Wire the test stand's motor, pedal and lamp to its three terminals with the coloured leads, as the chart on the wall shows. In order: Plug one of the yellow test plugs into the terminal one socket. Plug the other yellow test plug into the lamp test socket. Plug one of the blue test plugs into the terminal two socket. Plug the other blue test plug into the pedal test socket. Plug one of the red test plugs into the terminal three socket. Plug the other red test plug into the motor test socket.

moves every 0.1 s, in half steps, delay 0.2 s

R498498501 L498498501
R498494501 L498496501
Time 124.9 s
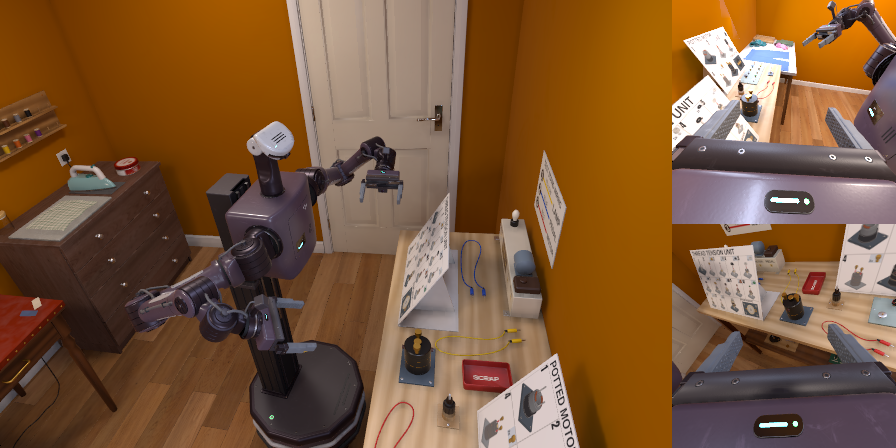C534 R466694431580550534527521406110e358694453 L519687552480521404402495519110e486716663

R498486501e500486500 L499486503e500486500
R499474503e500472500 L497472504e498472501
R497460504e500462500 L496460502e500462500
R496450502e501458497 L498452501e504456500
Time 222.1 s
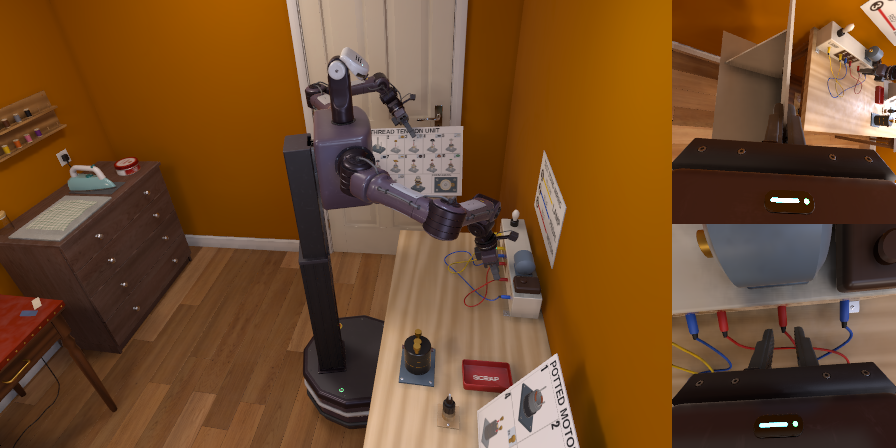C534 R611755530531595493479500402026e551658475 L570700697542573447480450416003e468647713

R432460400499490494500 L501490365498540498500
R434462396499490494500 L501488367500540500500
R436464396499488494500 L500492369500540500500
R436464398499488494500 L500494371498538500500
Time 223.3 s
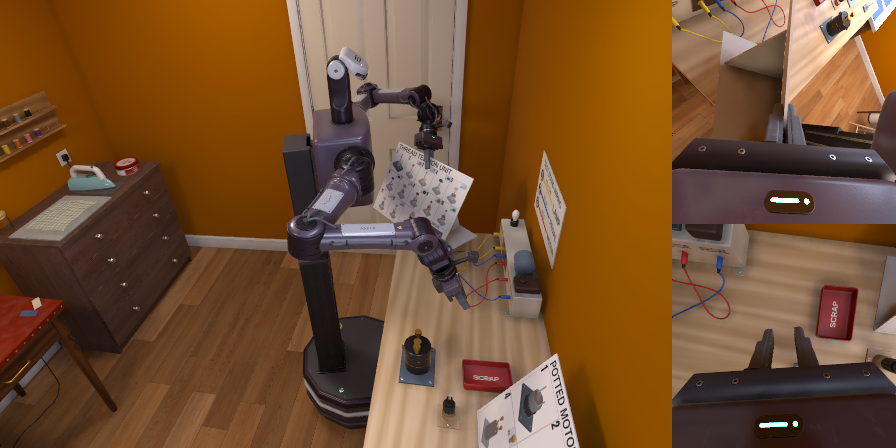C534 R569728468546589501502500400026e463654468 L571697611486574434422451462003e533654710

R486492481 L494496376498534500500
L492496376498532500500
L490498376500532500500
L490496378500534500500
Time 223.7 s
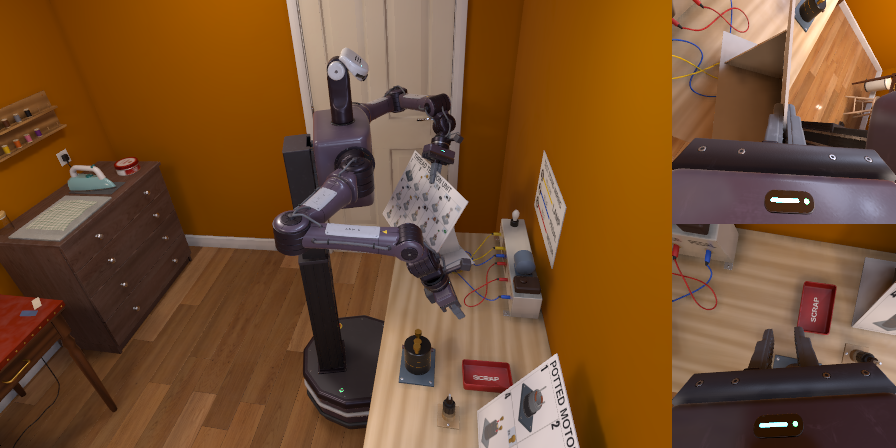C534 R565726461547588502505500400026e459653470 L570697586470573439415450481003e554654694

L492496378498534500500e555464356
L495500382498530500500
L494516396498526498500
L494534418498522498500
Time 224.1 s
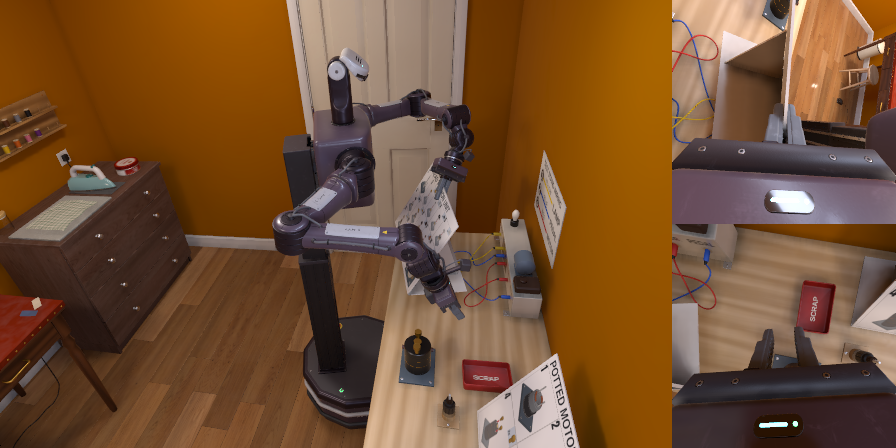C534 R565726461547588502505500400026e459653470 L569697558455573449414450504003e570649663

L498552456498514500500
L499562488
L498554504
L499538506
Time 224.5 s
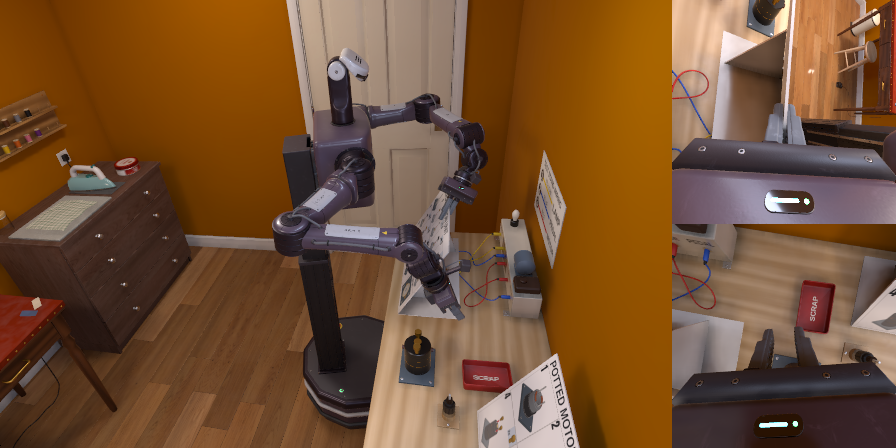C534 R565726460547588502505500400026e459653470 L568705539447573457415450519003e572646639

L498526504
L496518500
L496508500
hold
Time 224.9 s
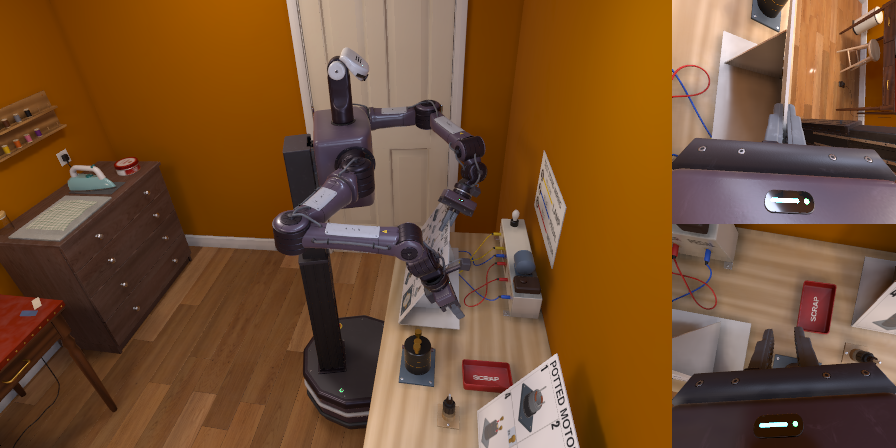C534 R565726461547588502505500400026e459653470 L568715539447573457415450519003e572651638

hold
hold
hold
hold
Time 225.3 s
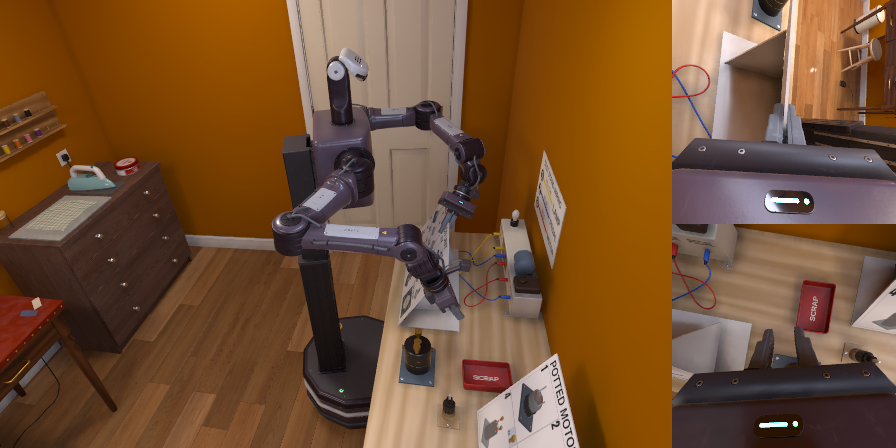C534 R565726461547588502505500400026e459653470 L568716539448574457415451519003e572651638

R498498504
R499498506
hold
hold
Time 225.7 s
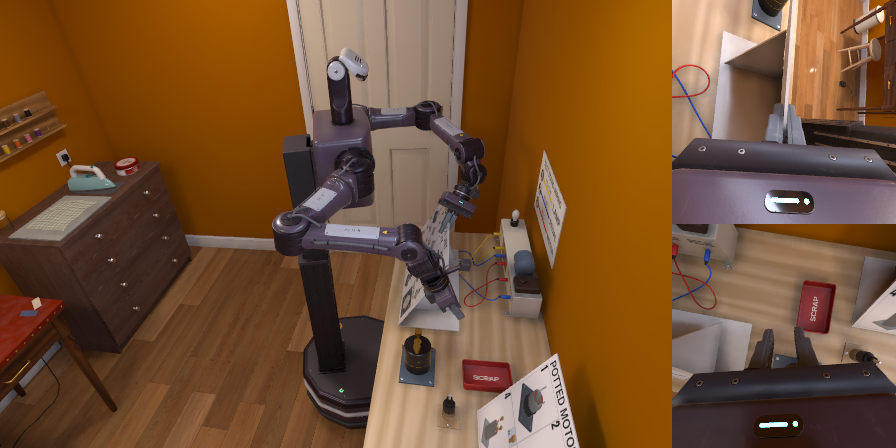C534 R565726461547588502505500400026e459653470 L568716539447574457415451519003e572651638

hold
L498502504500500502531
hold
L498502504500500500500
hold
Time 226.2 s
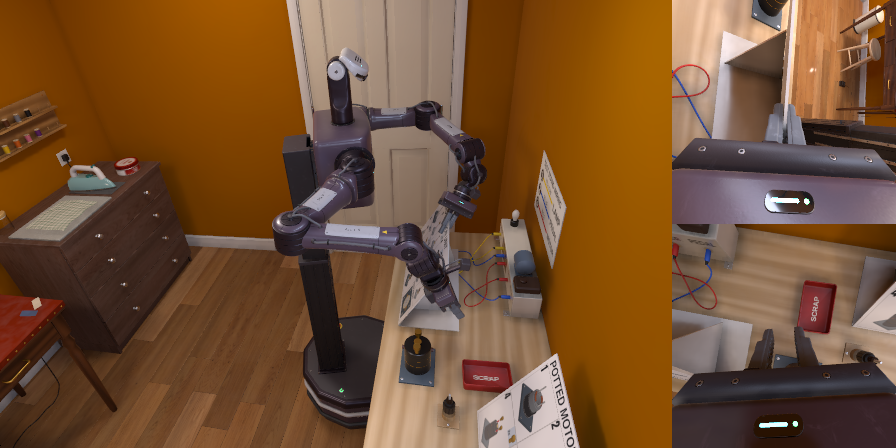C534 R565726461547588502505500400026e459653470 L568716539447573457415450519003e572651638

hold
hold
hold
hold
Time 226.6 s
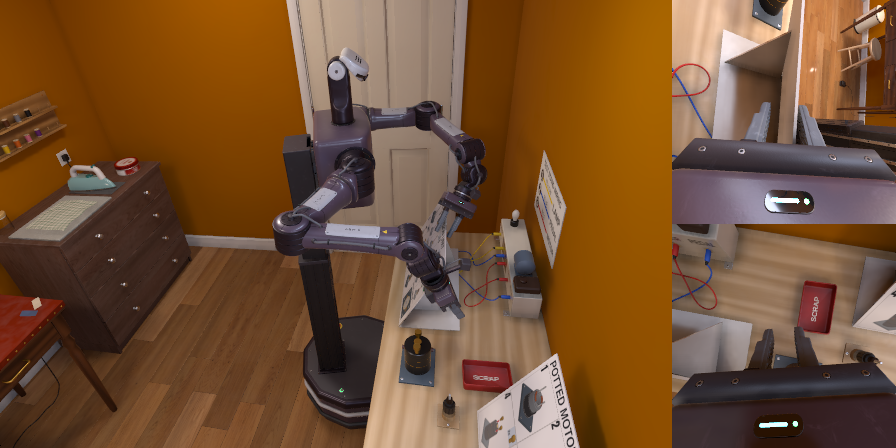C534 R565726461547588502505500400026e459653470 L568716539447574457415450519034e572652638

L501492506500500500504
L511478515
L525460528500500500513
L538442543500498500500
L538438563500492500516
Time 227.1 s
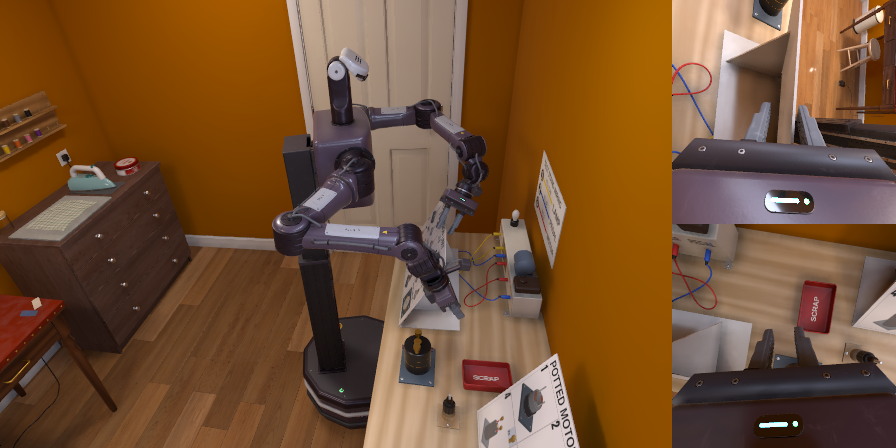C534 R565726461547588502505500400026e459653470 L570713541447573457415450519034e572650639

L521450590500484500500
L505470612500478500500
R496496504 L494486623500472500500
L486492624500470500500
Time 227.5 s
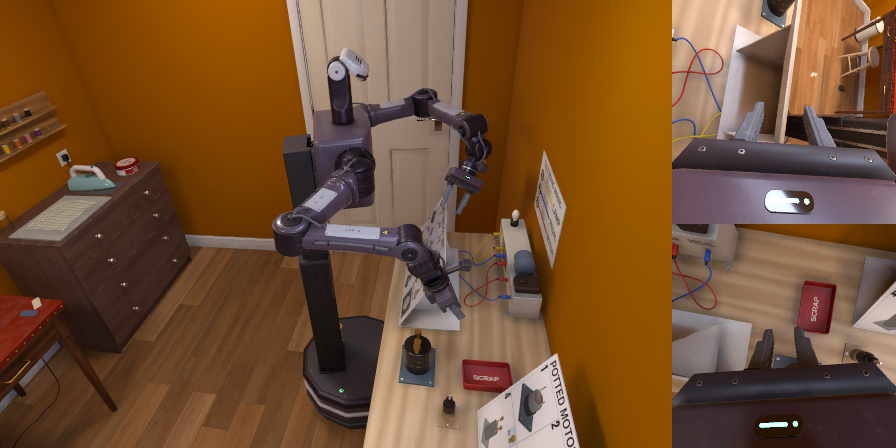C534 R565726461547588502505500400026e459653470 L577702557452574453414450511050e571644652

L483494620500472502500
L483496618500472502500
L485496618500470500500
L485496620500470500500
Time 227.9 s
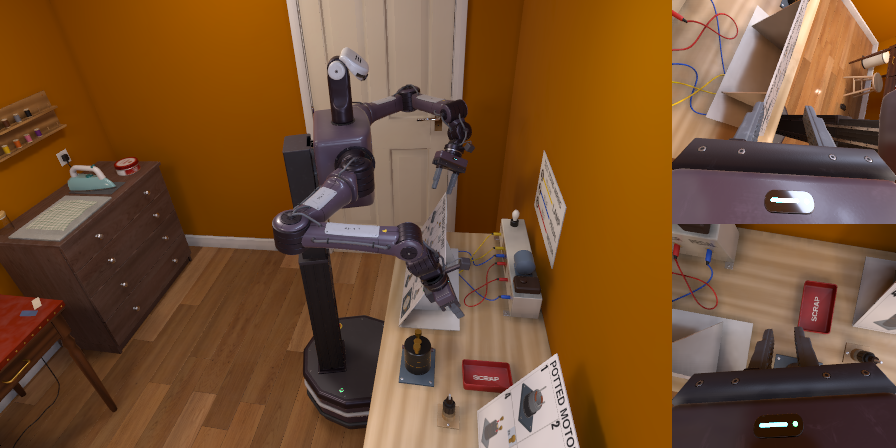C534 R565726462547588502505500400026e459653470 L575700584463573443414450492050e561650684

L486496624500470502500
L487496618500472502500
L488496606500476500500
L490496585500480500500
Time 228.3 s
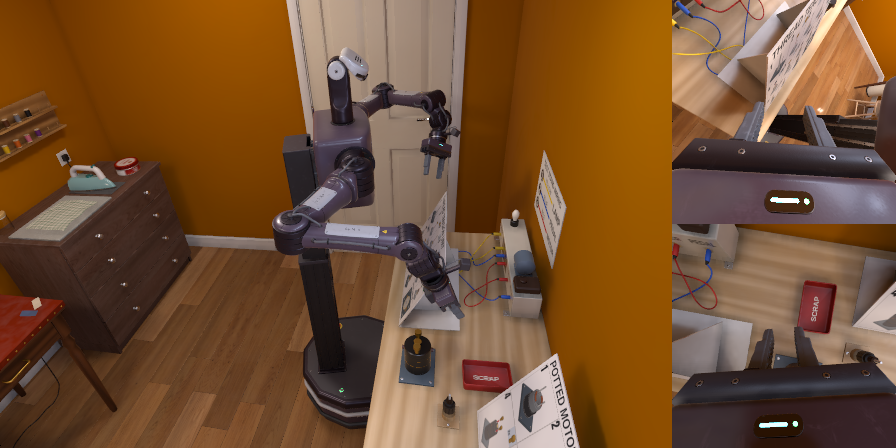C534 R565726461547588502505500400026e459653470 L572699610478573436418450471050e538652708

L494498561500486500500
L495500537500492500500
L497500514
hold
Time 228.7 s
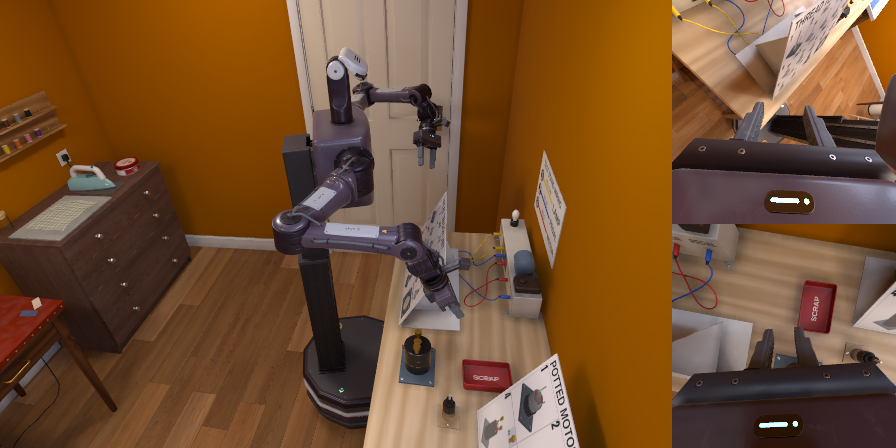C534 R565726462547588502505500400026e459653470 L570699627487573433423450461050e518652717

hold
hold
hold
L496498502
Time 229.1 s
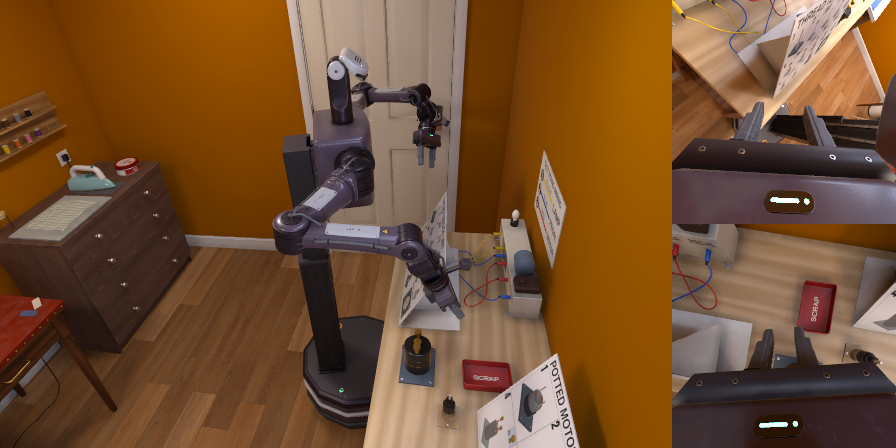C534 R565726461547588502505500400026e459653470 L570699628487573433423450460050e516652717

L496498504
hold
L498500504
L498500502
hold
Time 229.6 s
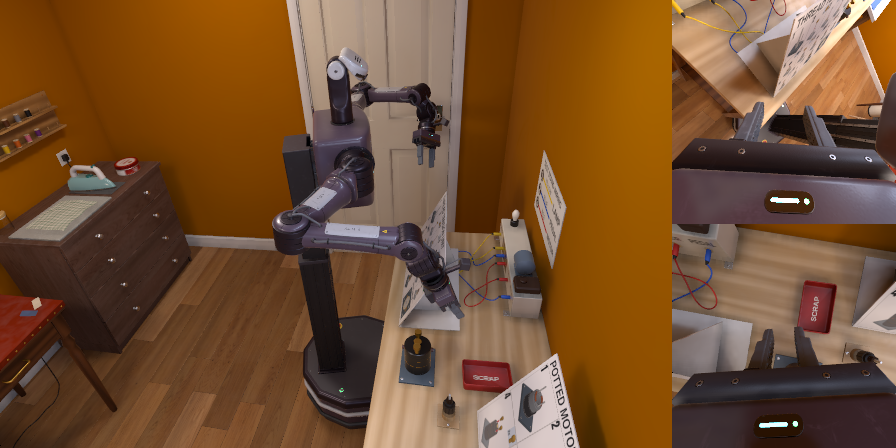C534 R565726461547588502505500400026e459653470 L570699628487573433423450460050e516652717

hold
hold
hold
hold
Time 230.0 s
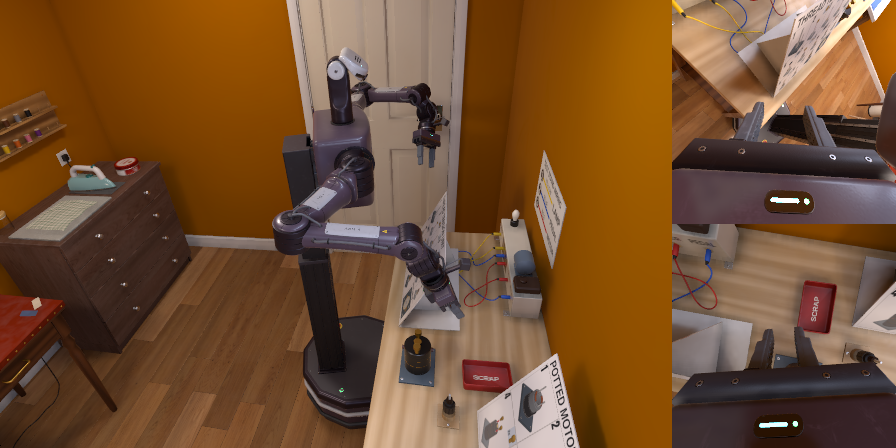C534 R565726461547588502505500400026e459653470 L570699628487573433423450460050e516652717

hold
hold
hold
hold
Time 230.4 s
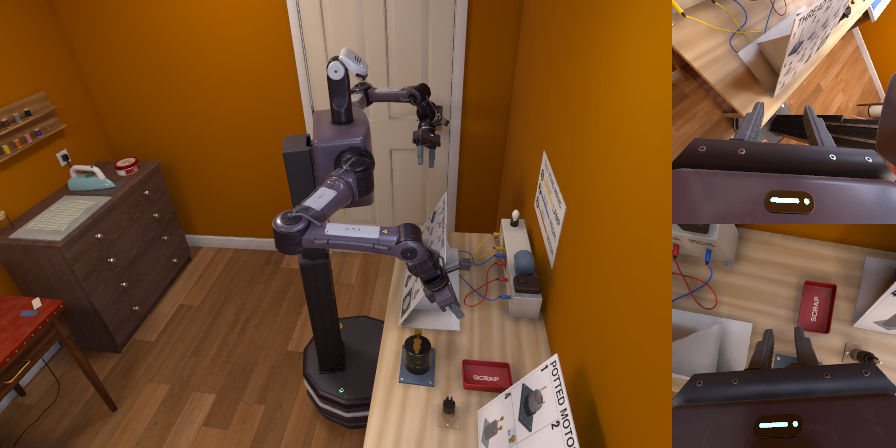C534 R565726461547588502505500400026e459653470 L570699628487573433423450460050e516652717

done
